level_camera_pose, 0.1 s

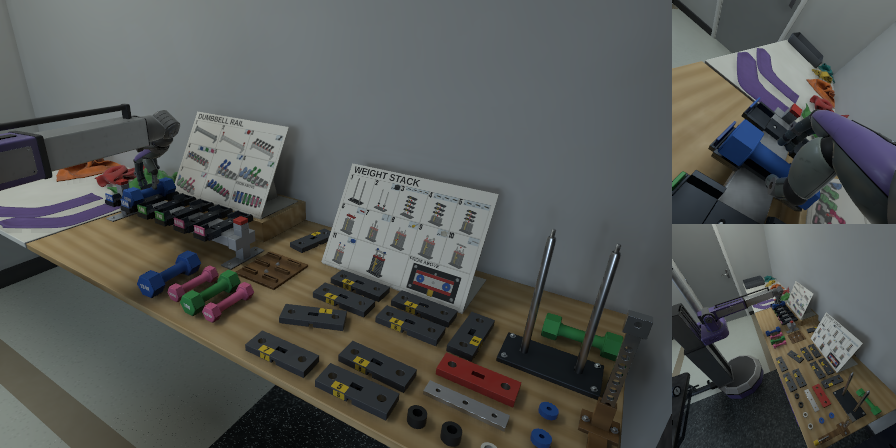R -598 480 1353, 1 100 0, -83 1 55, 44, tips 15 18 122, 23 77 123, 7 77 123, -8 31 75, -18 32 67. Base. Camera 630, 1 41 91, 100 -2 0
R351620588501600500417501555044t500500500i500500500m500500500r500500500l500500500 B500500500

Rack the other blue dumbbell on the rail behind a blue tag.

R354613582503600503416501554044t500499500r499501502l500501502
